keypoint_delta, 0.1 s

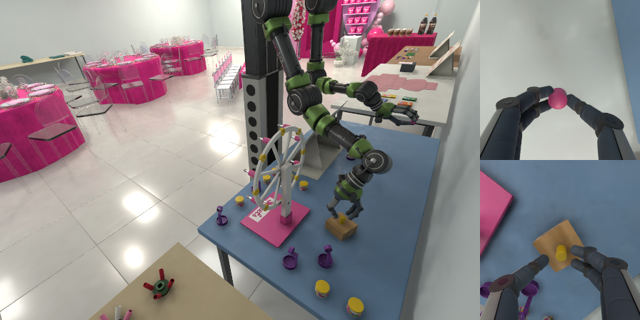R 321 658 584, 0 100 -1, 100 0 2, 32, tips 0 -25 145, 12 24 147, -12 24 147. L 726 479 942, 72 20 -66, 16 88 44, 17, tips 0 16 144, 12 -18 145, -12 -18 146. Base. Camera 740, -5 55 83, 100 9 0

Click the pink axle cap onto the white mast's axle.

R500514500496500500505500501t500500500i500500499m500500500 L500500500497487494502513507t500481492i500517493m500515494 B500500500
